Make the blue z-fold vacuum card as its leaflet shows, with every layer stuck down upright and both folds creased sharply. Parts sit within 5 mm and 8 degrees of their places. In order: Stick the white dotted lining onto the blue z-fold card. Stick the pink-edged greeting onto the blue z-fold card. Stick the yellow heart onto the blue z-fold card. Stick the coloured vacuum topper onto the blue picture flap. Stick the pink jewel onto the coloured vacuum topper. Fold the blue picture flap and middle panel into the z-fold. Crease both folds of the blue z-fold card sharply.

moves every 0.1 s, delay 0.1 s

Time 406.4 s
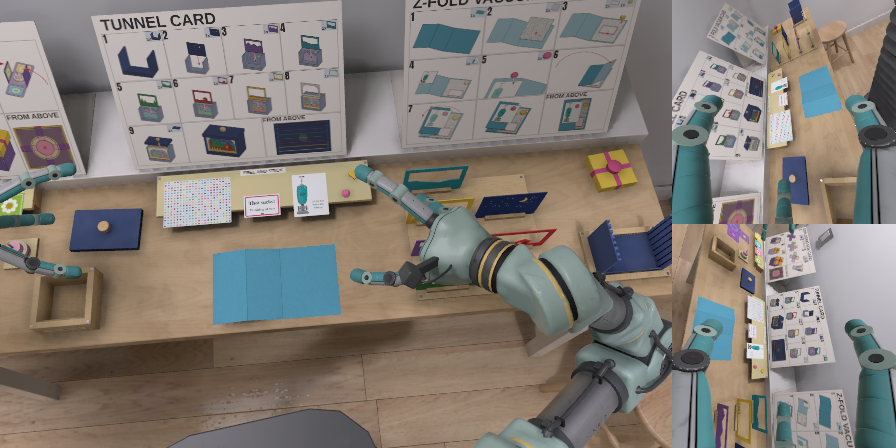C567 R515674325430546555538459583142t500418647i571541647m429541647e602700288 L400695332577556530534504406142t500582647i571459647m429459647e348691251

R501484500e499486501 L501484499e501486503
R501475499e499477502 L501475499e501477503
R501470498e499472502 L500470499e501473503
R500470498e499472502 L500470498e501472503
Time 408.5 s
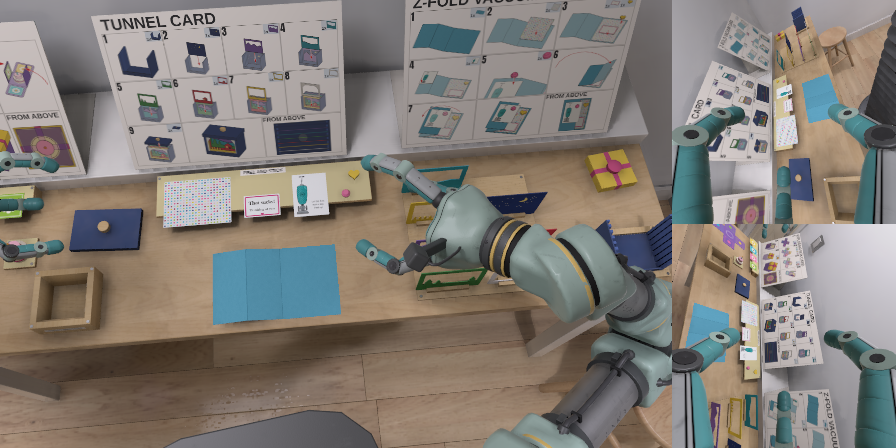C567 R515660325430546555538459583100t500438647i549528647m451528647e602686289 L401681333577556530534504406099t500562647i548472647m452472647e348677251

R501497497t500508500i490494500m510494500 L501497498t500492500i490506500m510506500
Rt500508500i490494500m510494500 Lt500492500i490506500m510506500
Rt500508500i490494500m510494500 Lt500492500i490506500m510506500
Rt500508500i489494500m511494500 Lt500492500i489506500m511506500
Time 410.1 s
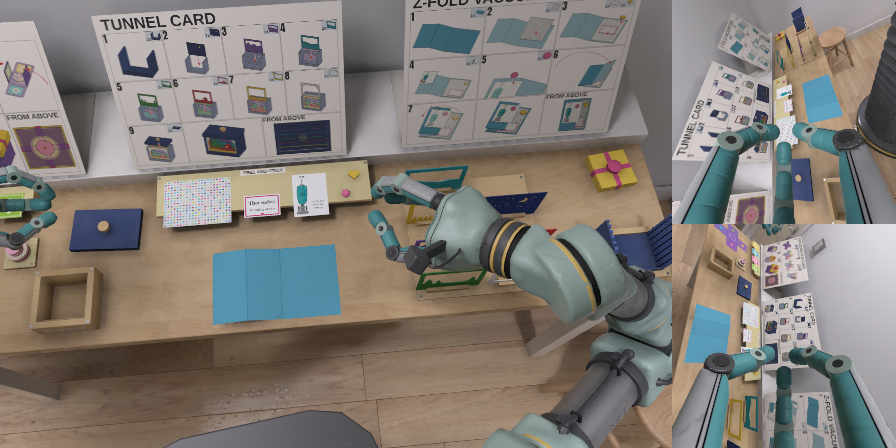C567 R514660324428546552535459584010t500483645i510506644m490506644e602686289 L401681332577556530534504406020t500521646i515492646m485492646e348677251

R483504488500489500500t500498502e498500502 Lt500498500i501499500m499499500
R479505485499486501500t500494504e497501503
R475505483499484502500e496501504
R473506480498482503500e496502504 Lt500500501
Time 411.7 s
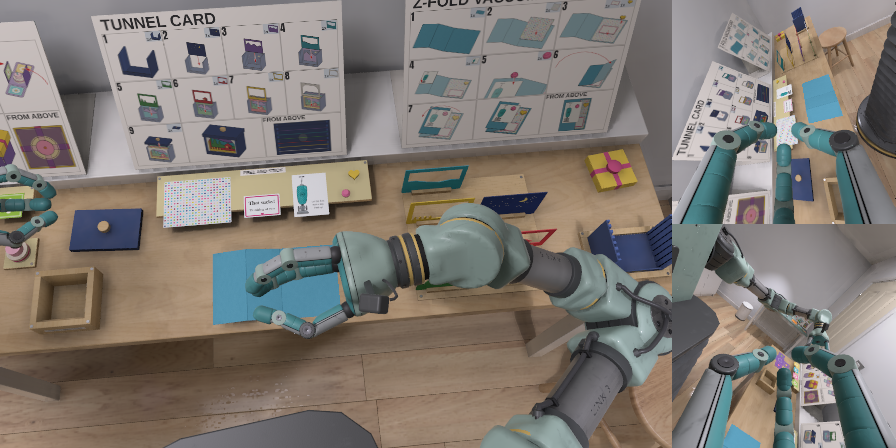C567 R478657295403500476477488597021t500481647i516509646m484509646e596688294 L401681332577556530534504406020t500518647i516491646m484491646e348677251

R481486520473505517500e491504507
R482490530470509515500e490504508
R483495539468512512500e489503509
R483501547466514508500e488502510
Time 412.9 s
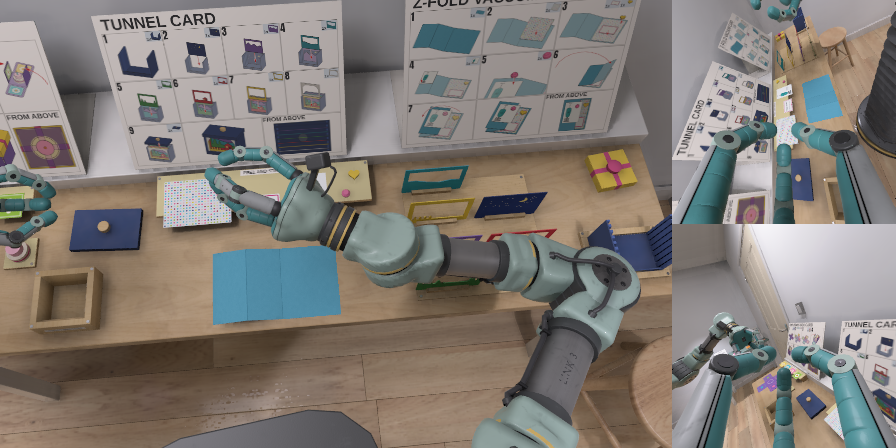C567 R463671340410492543519581555021t500481647i516509646m484509646e585687304 L401681332577556530534504406020t500518647i516491646m484491646e348677251

R504563526469517482500e485489514
R508564518471516480500e485489513
R513564511473516479500e486490512
R517562504475514478500e484489512
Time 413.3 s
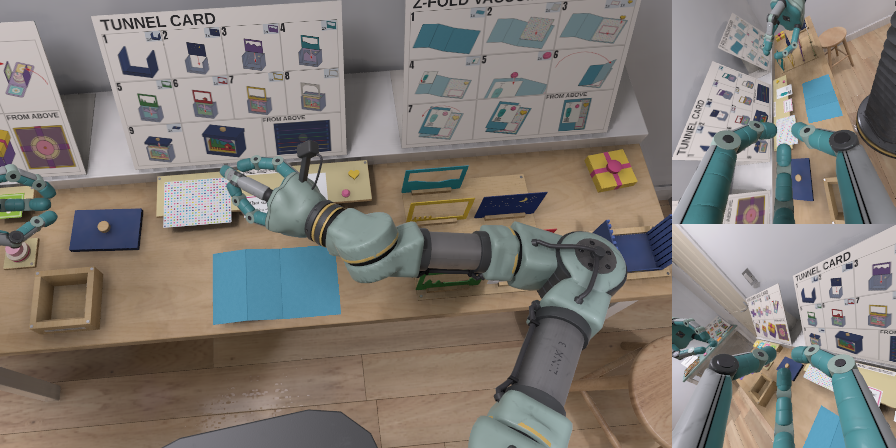C567 R465696350424532557547587513021t500481647i516509646m484509646e580684309 L401681332577556530534504406020t500518647i516491646m484491646e348677251

R521559499477513477500e486490511
R524554495479511476500e486489511
R526549491481510476500e487490510
R527544488483509476500e486490510
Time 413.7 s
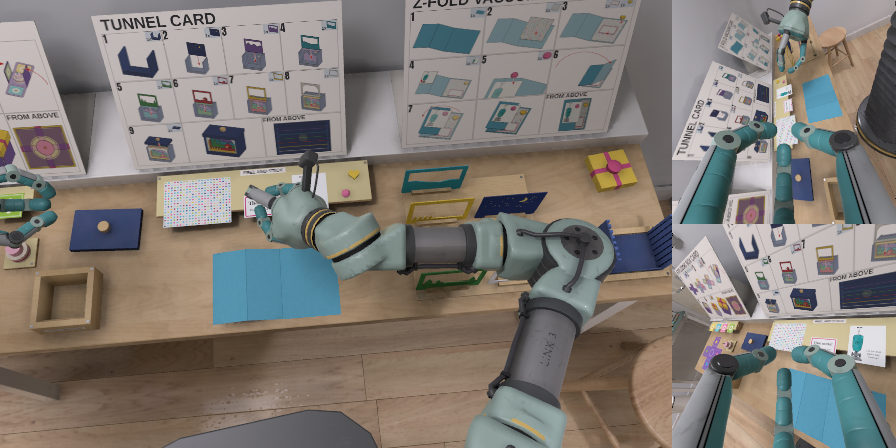C567 R473717349445564553568571484021t500481647i516509646m484509646e576681312 L401681332577556530534504406020t500518647i516491646m484491646e348677251

R528537486484508477500e488490509
R528532485486506478500
R528526485488505479500
R527522486489504481500
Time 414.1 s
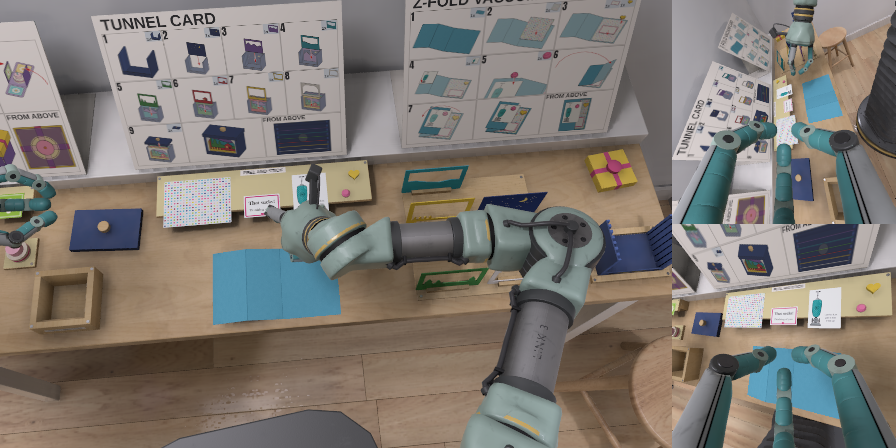C567 R483730344468584544582548468021t500481647i516509646m484509646e572677315 L401681332577556530534504406020t500518647i516491646m484491646e348677251

R526517487490503483500e491494505
R524513488492502484500e493497504
R521510489493501486500
R518507490494501488500
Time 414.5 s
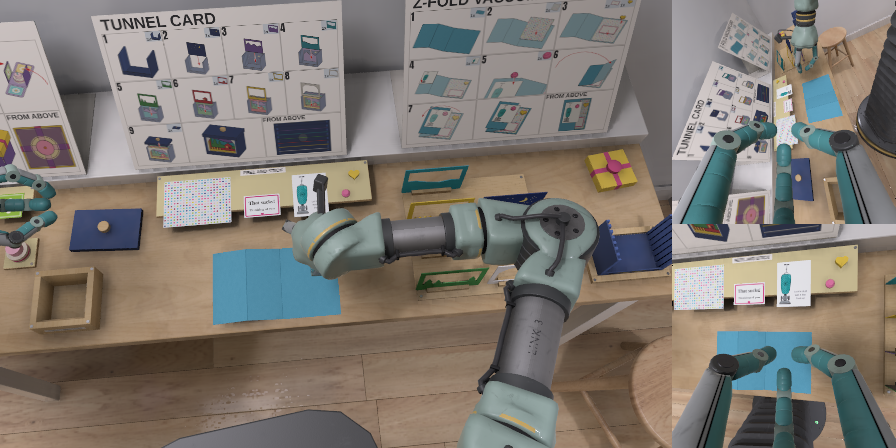C567 R491735340484592537588530462021t500481647i516509646m484509646e570675316 L401681332577556530534504406020t500518647i516491646m484491646e348677251

R515505492495501490500
R512503494497501492500
R509501496498500494500
R506501497
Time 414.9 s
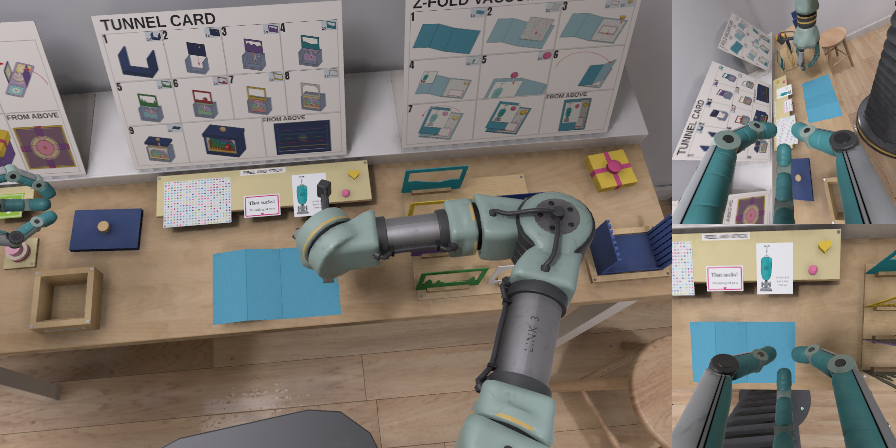C567 R496737337496595532590517460021t500481647i516509646m484509646e568673317 L401681332577556530534504406020t500518647i516491646m484491646e348677251

hold
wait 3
L502499498
L504500497498500499500
L507502495496500497500
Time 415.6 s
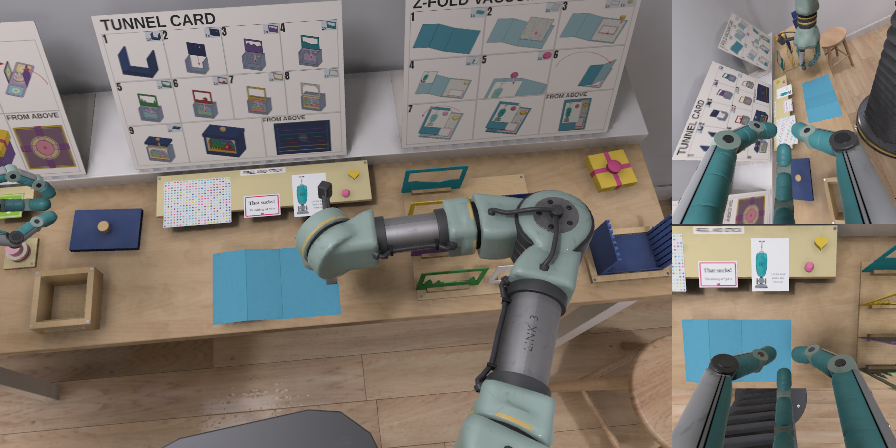C567 R497738337497595531590516460021t500481647i516509646m484509646e568673317 L401681332577556530534504406020t500518647i516491646m484491646e348677250

L511503494494500495500
L515505492492500493500e502506501
L518506490490500491500e502506501
L521507487487500489500e502507501
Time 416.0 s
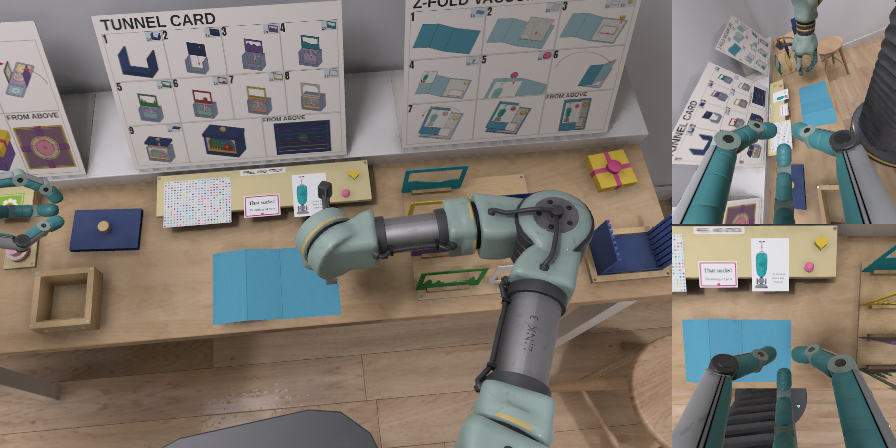C567 R497738337497595531590516460021t500481647i516509646m484509646e568673317 L404682330580553526534495406020t500518647i516491646m484491646e348679250

L524508485484500487500e503510501
L526508482481500485500e503510501
L528508481477500484500e503511500
L530508478474501482500e503512499
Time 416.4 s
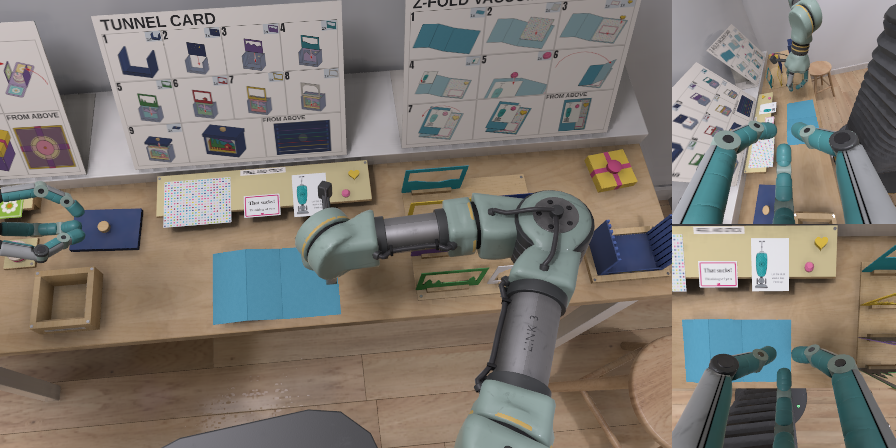C567 R497738337497595531590516460021t500481647i516509646m484509646e568673317 L411685326587546518532475409020t500518647i516491646m484491646e348681250

L532507477471501481500e504514499
L532505475468501480500e504515498
L532502474465501479500e505516499
L531500473462502479500e505518497
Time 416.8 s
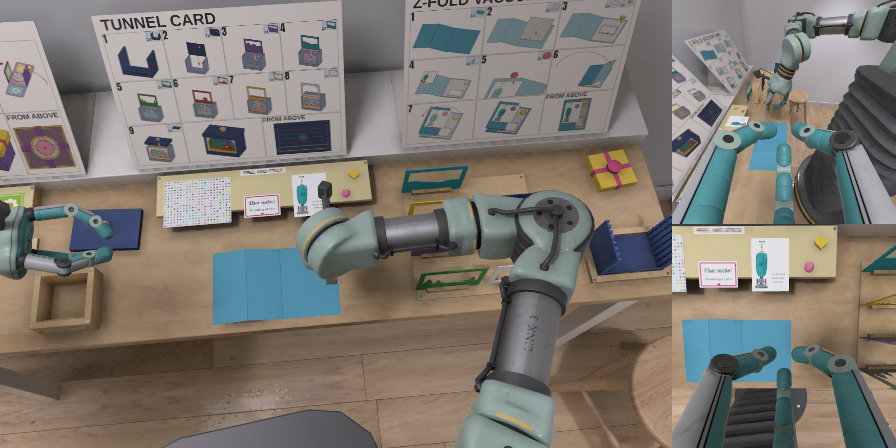C567 R497738337497595531590516460021t500481647i516509646m484509646e568673317 L422687318595530505523441423020t500518647i516491646m484491646e349685248

L529496474459504478500e506518498
L527492475457505477500e506518498
L524487477455507476500e507518499
L521482480453509475500e507518499
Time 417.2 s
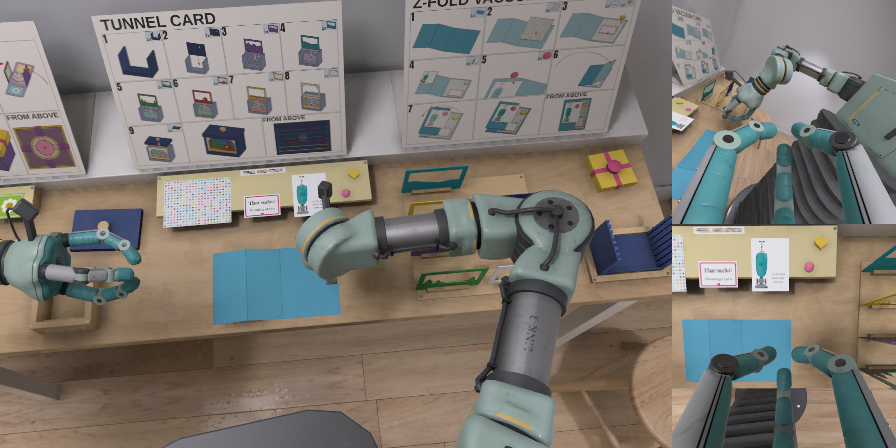C567 R497738337497595531590516460021t500481647i516509646m484509646e568673317 L433685308600500493497406465020t500518647i516491646m484491646e350692246

L517477484452512474500e508517501
L512473488452514474500e509516503
L506468493453517472500e510516504
L500464499455520471500e511515506
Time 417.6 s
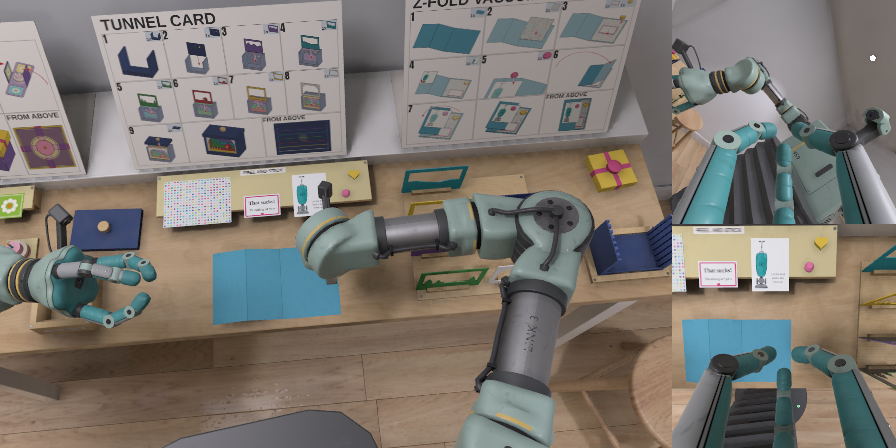C567 R497738337497595531590516460021t500481647i516509646m484509646e568673317 L438677303593465489468408522020t500518647i516491646m484491646e353698246

L494462505456522469500e513515509
L487462511458524468500e513514510
L482464517459526466500e514514511
L477468523461527465500e514513512
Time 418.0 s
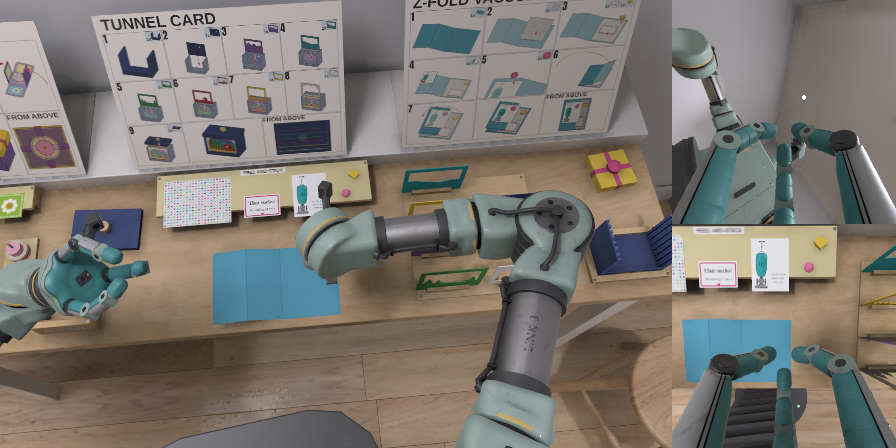C567 R497738337497595531590516460021t500481647i516509646m484509646e568673317 L435663306571430495454448572020t500518647i516491646m484491646e357702249

L474474528463529464500e515512513
L472482533464529463500e516512513
L472490537465530461500e516511513
L472499541466530460500
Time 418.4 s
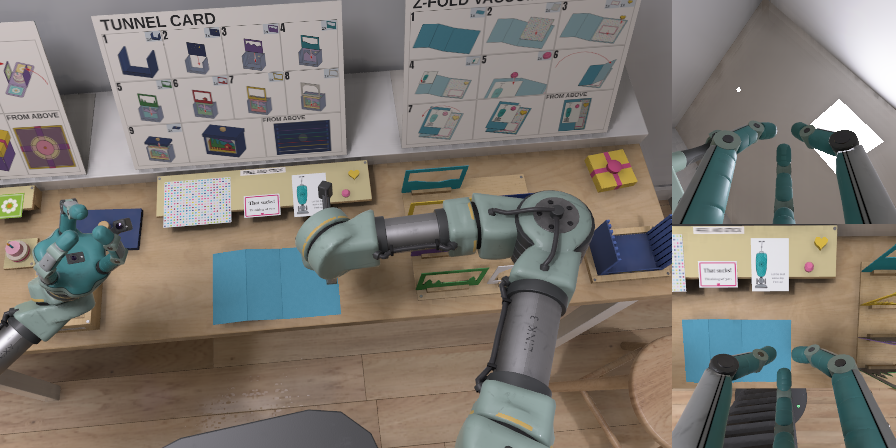C567 R497738337497595531590516460021t500481647i516509646m484509646e568673317 L425655316537408513473502596020t500518647i516491646m484491646e361706253

L474509543468529460500
L476519545470528459500
L480528545471527459500
L485536544472526458500
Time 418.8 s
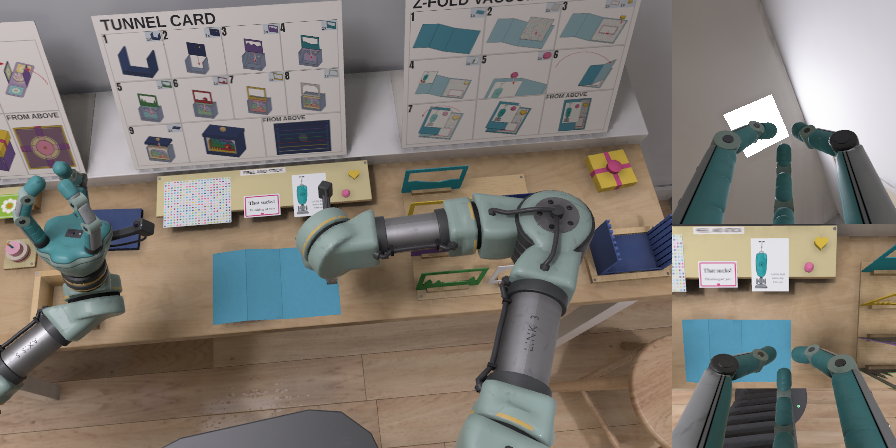C567 R497738337497595531590516460021t500481647i516509646m484509646e568673317 L416657330506408537511538592020t500518647i516491646m484491646e365709255

L491543542473525458500e515507511
L496550539473523458500e515506511
L502555535474521459500e514505511
L507559530475519459500e515507510
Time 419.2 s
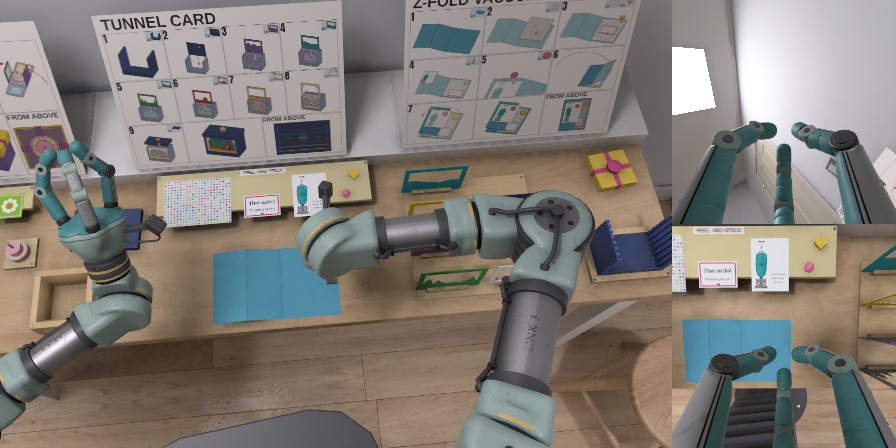C567 R497738337497595531590516460021t500481647i516509646m484509646e568673317 L411674348479432570563545563020t500518647i516491646m484491646e372713259

L513561524476516460500e515507509
L517562519476514462500e515506509
L522562514477512463500e514505509
L525561508477510465500e514505508
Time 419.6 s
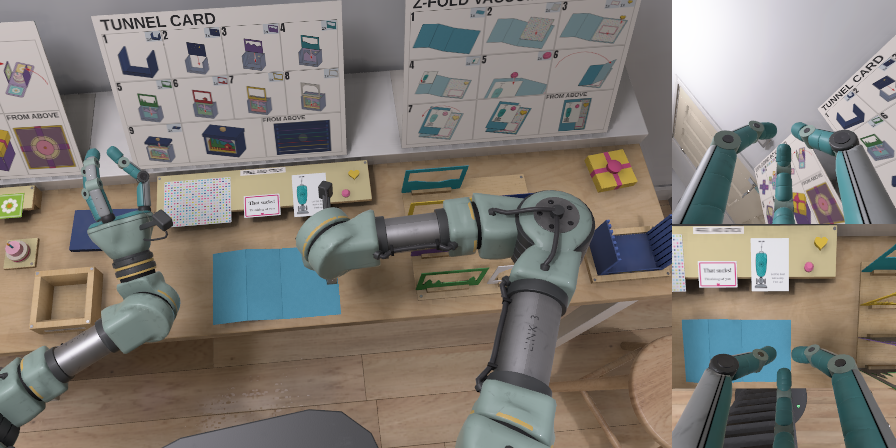C567 R497738337497595531590516460021t500481647i516509646m484509646e568673317 L415696357470467590589523538020t500518647i516491646m484491646e377715262

L527559503478508467500e513505508
L529557498478507469500e512504507
L530554494479505471500e512504507
L530549491480504473500e511503506
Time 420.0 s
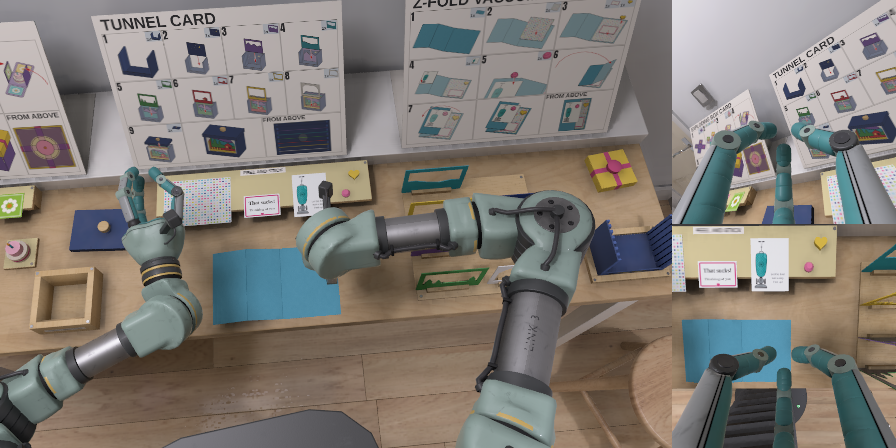C567 R497738337497595531590516460021t500481647i516509646m484509646e568673317 L424718359474503596596495527020t500518647i516491646m484491646e381717264

L529545488481503475500e511503506
L528541486482502478500e509502505
L527537484483501481500e509502505
L525532484484501483500e509502505
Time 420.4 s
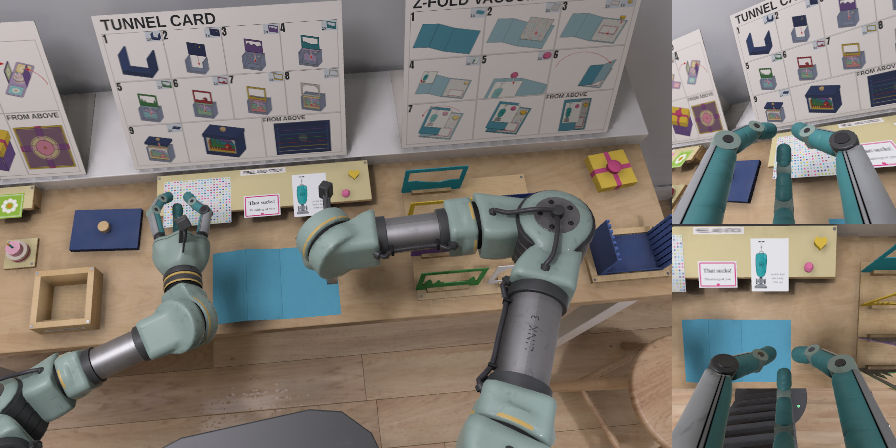C567 R497738337497595531590516460021t500481647i516509646m484509646e568673317 L434735355481530593593473527020t500518647i516491646m484491646e384718265

L522527484486500485500e507502504
L520523484487500487500e506501503
L517519485489500489500e506501503
L514514488491500491500e505500502
